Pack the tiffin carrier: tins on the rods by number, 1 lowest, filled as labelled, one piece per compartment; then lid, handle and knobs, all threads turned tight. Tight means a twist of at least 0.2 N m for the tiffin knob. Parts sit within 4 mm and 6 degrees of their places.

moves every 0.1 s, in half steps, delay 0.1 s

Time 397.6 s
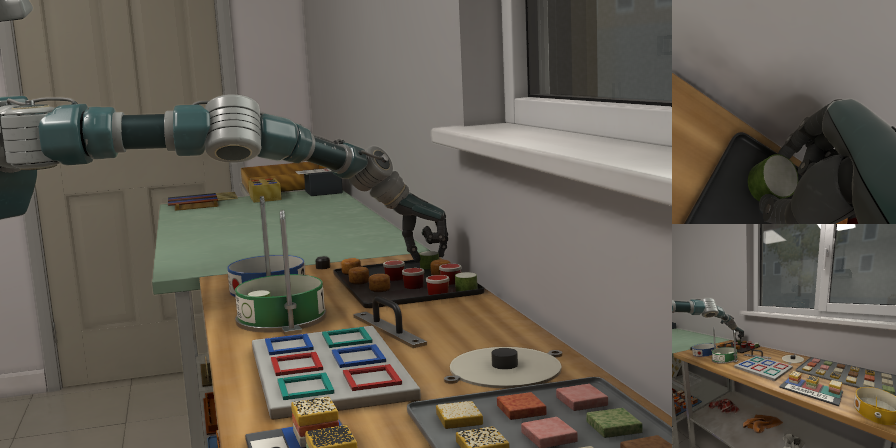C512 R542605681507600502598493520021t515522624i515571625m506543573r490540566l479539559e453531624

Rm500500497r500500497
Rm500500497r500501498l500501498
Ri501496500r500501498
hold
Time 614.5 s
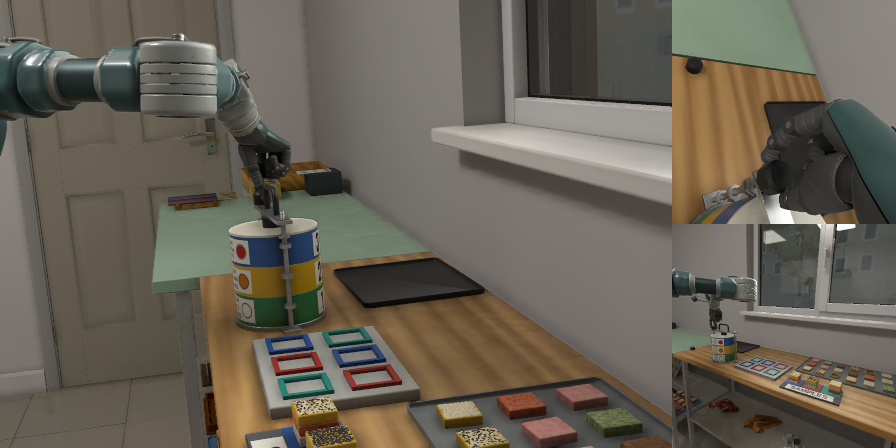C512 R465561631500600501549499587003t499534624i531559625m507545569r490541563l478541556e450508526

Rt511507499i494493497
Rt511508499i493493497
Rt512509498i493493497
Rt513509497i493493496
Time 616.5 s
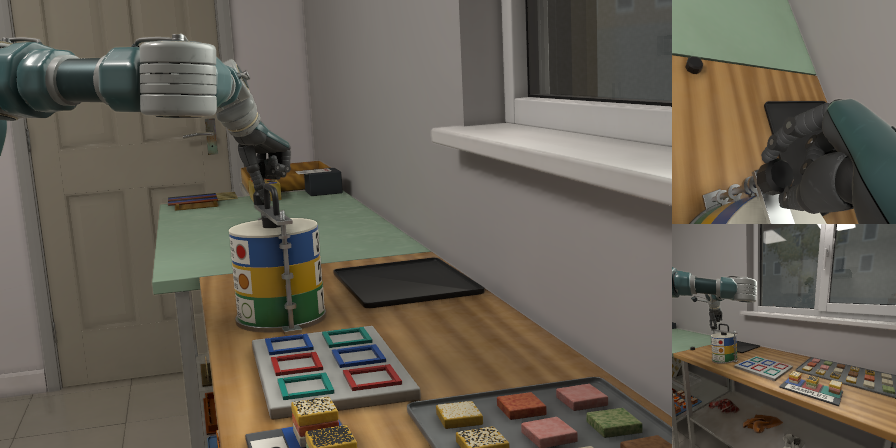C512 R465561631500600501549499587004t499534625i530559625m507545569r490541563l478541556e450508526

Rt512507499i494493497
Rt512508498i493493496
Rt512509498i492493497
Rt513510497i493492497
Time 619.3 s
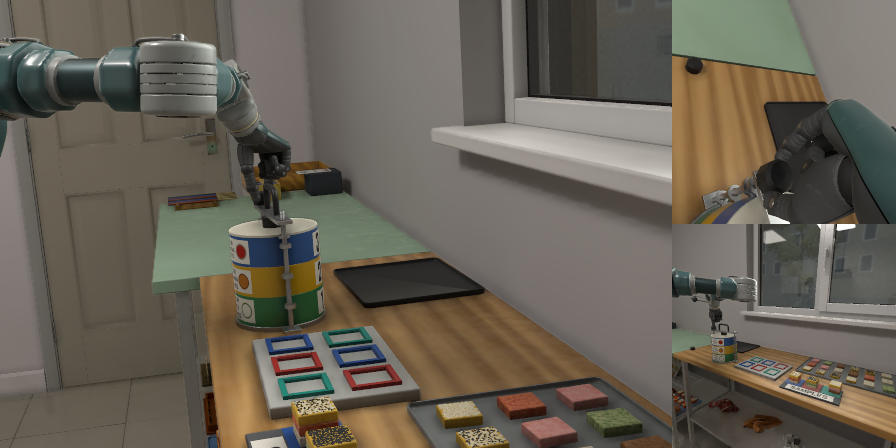C512 R465561631500600501549499587015t514526625i517567625m507545569r490541563l478541556e450508526

Rt500495499i499505499
Rt496497500i503503500
Rt489500500i510500500
Rt484506500i515495500
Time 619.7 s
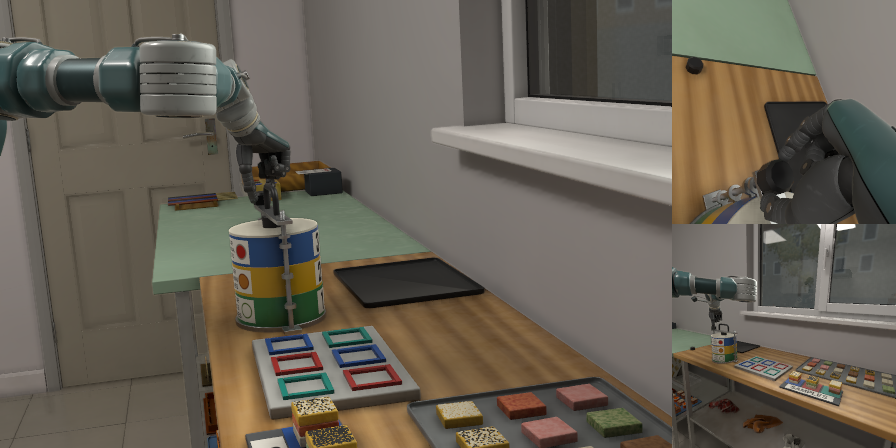C512 R464561631500600501549499587021t514522624i516571625m507545569r490541563l478541556e450508526

Rt485509500i515491500
Rt492510500i508491500
Rt502511500i500490499
Rt509513499i493488497
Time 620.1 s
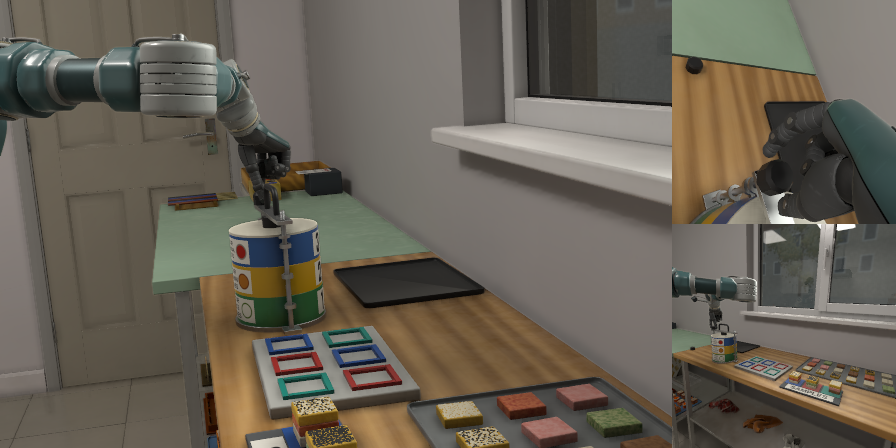C512 R465561631500600501549499587011t496529625i533564625m507545569r490541563l478541556e450508526

Rt510512499i492488497
Rt511507500i494492498
Rt511506499
Rt512507499i494493497
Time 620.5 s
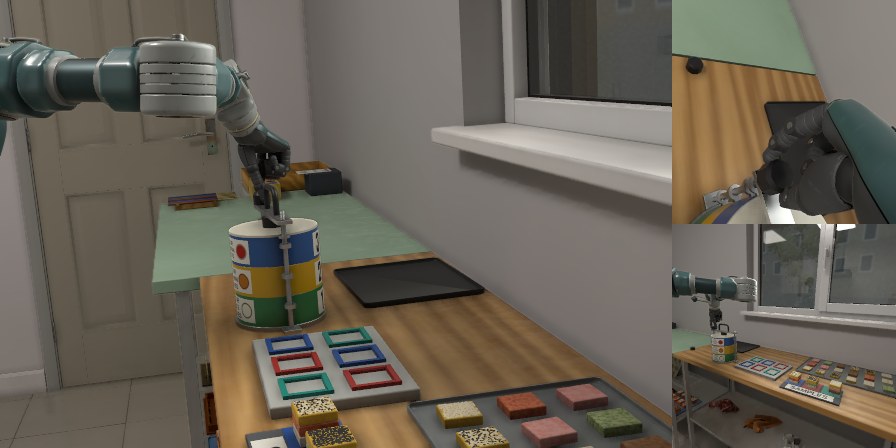C512 R465561631500600501549499587005t500532625i529560625m507545569r490541563l478541556e450508526

Rt512508498i493493496
Rt513509497i493493496
Rt513510496i493492496
Rt512511497i494491497
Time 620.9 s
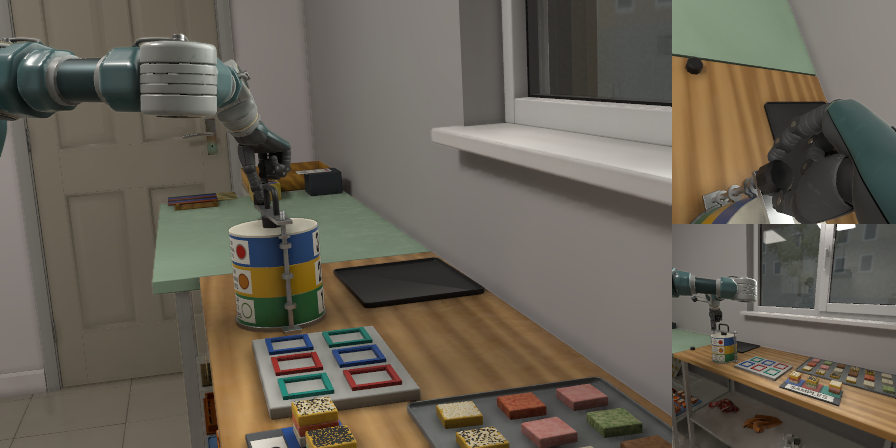C512 R465561631500600501549499587011t507528625i523564625m507545569r490541563l478541556e450508526

Rt510512497i494490497
Rt508513497
Rt502497499i497503500
Rt501495499i500506500
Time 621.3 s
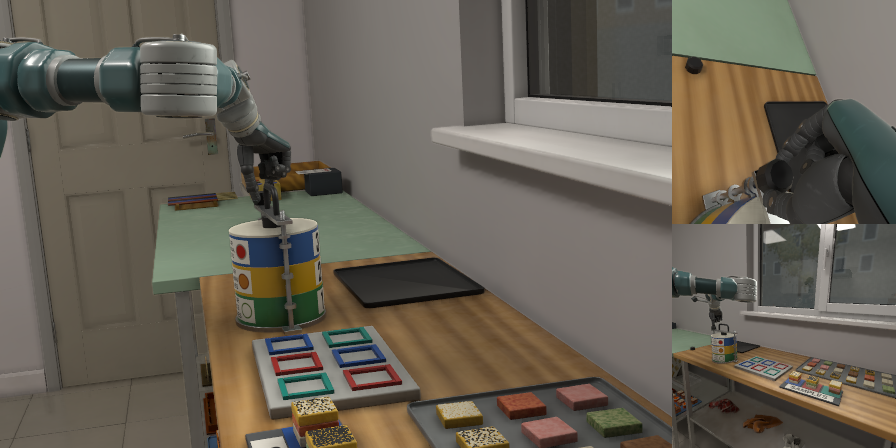C512 R465561631500600501549499587014t514527625i515566625m507545569r490541563l478541556e450508526

Rt498495499i502505500
Rt492498500i508502500
Rt486503500i514497500
Rt483508500i515493500
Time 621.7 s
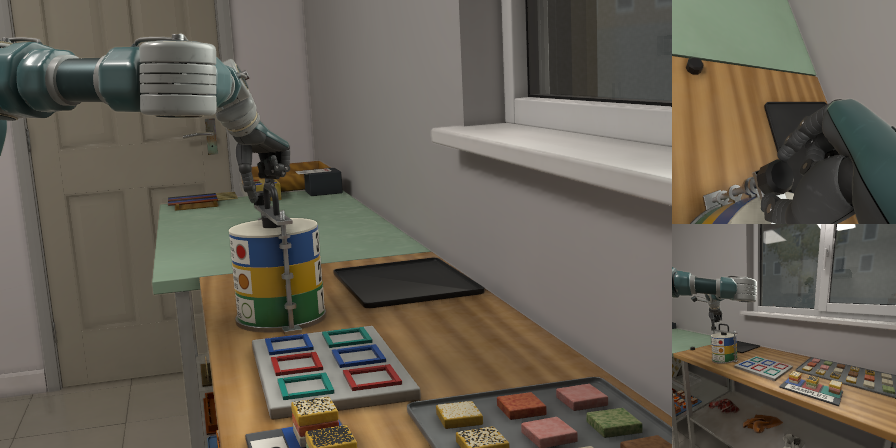C512 R464561631500600501549499587021t512522624i518571625m507545569r490541563l478541556e450508526

Rt489509500i511492500
Rt498510500i503491499
Rt506512500i495488498
Rt510513499i492487497
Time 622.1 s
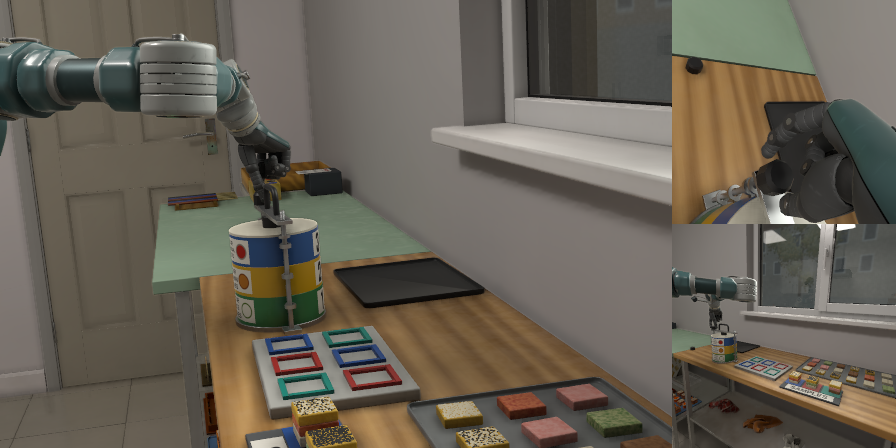C512 R465561631500600501549499587008t497531624i533563625m507545569r490541563l478541556e450508526

Rt511508500i494492498
hold
Rt511507499i494493497
Rt512507498i493493496
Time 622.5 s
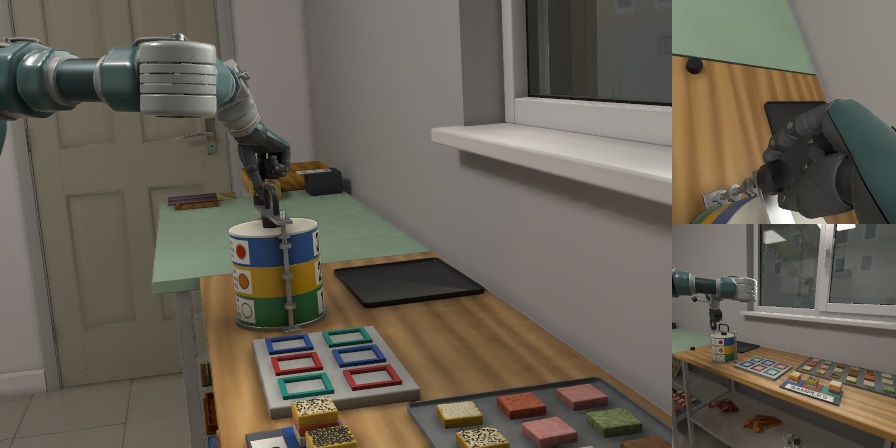C512 R465561631500600501549499587006t501532625i529560625m507545569r490541563l478541556e450508526

Rt513508497i493493496
Rt513509497i493492496
Rt512511497i493491497
R496498499t511512497i494490497
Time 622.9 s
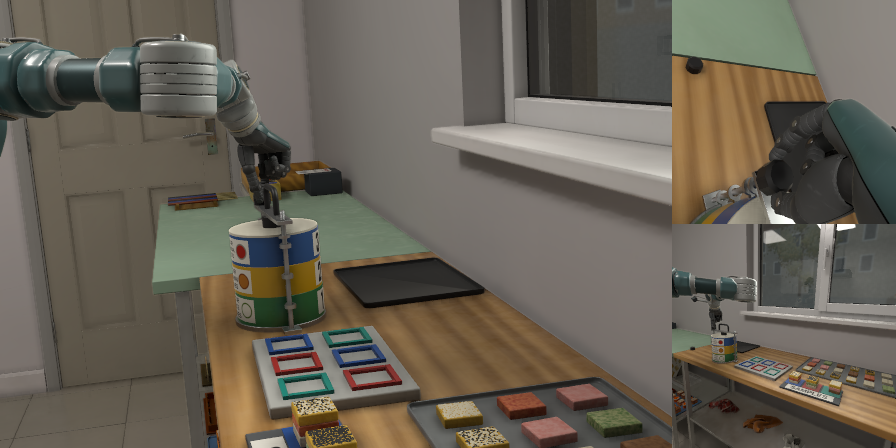C512 R465561631500600501549499587012t508528624i522564625m507545569r490541563l478541556e450508526

Ri496489497
Rt503499499i497502500
Rt501496499i499505500
Rt500495500i500506500
